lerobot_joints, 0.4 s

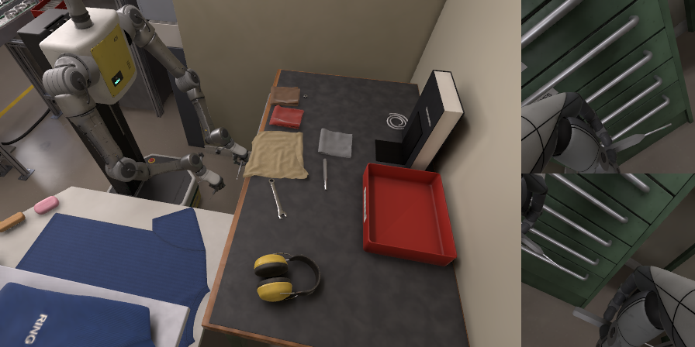R joints 14 16 -66 66 -22 -52 96, 499 -95 476, 0 3 -100, 98 -19 0, 0, tips 17 37 122, 20 60 123, 7 48 69, -11 46 62. L joints 29 15 -78 49 -11 -35 96, 589 99 467, 0 -2 -100, -100 0 0, 0, tips 18 -40 122, 19 -61 124, 7 -48 69, -11 -47 60. Torso joints 710. Base. Camera 924 -1001 1820, -12 61 -78, 98 18 -1
{"right_j1.pos": 14.4, "right_j2.pos": 16.2, "right_j3.pos": -66.4, "right_j4.pos": 66.4, "right_j5.pos": -22.1, "right_j6.pos": -51.5, "right_j7.pos": 96.1, "right_grip.pos": 0, "right_thumb_x.pos": 17.5, "right_thumb_y.pos": 37.4, "right_thumb_z.pos": 122.2, "right_index_x.pos": 19.5, "right_index_y.pos": 59.6, "right_index_z.pos": 123.4, "right_middle_x.pos": 7.1, "right_middle_y.pos": 47.6, "right_middle_z.pos": 69.1, "right_ring_x.pos": -10.7, "right_ring_y.pos": 45.8, "right_ring_z.pos": 62.2, "left_j1.pos": 29.2, "left_j2.pos": 15.3, "left_j3.pos": -78.2, "left_j4.pos": 49.2, "left_j5.pos": -11.0, "left_j6.pos": -35.4, "left_j7.pos": 96.2, "left_grip.pos": 0, "left_thumb_x.pos": 17.8, "left_thumb_y.pos": -39.5, "left_thumb_z.pos": 122.4, "left_index_x.pos": 18.9, "left_index_y.pos": -61.3, "left_index_z.pos": 124.1, "left_middle_x.pos": 7.2, "left_middle_y.pos": -48.5, "left_middle_z.pos": 68.7, "left_ring_x.pos": -11.1, "left_ring_y.pos": -46.6, "left_ring_z.pos": 60.3, "t1.pos": 710.4, "forward.pos": 0.0, "left.pos": 0.0, "turn_left.pos": 0.0}

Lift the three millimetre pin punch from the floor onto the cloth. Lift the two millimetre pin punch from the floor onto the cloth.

{"right_j1.pos": 14.4, "right_j2.pos": 16.1, "right_j3.pos": -66.4, "right_j4.pos": 66.2, "right_j5.pos": -22.2, "right_j6.pos": -51.4, "right_j7.pos": 96.2, "right_grip.pos": 0, "right_thumb_x.pos": 17.4, "right_thumb_y.pos": 41.5, "right_thumb_z.pos": 121.1, "right_index_x.pos": 20.2, "right_index_y.pos": 55.4, "right_index_z.pos": 121.3, "right_middle_x.pos": 7.0, "right_middle_y.pos": 47.7, "right_middle_z.pos": 69.9, "right_ring_x.pos": -10.7, "right_ring_y.pos": 45.9, "right_ring_z.pos": 62.2, "left_j1.pos": 29.2, "left_j2.pos": 15.2, "left_j3.pos": -78.2, "left_j4.pos": 48.9, "left_j5.pos": -11.1, "left_j6.pos": -35.2, "left_j7.pos": 96.3, "left_grip.pos": 0, "left_thumb_x.pos": 15.9, "left_thumb_y.pos": -45.6, "left_thumb_z.pos": 120.4, "left_index_x.pos": 20.2, "left_index_y.pos": -56.8, "left_index_z.pos": 121.8, "left_middle_x.pos": 7.2, "left_middle_y.pos": -48.5, "left_middle_z.pos": 68.1, "left_ring_x.pos": -11.1, "left_ring_y.pos": -46.6, "left_ring_z.pos": 60.7, "t1.pos": 718.3, "forward.pos": 0.1, "left.pos": -0.1, "turn_left.pos": 0.0}
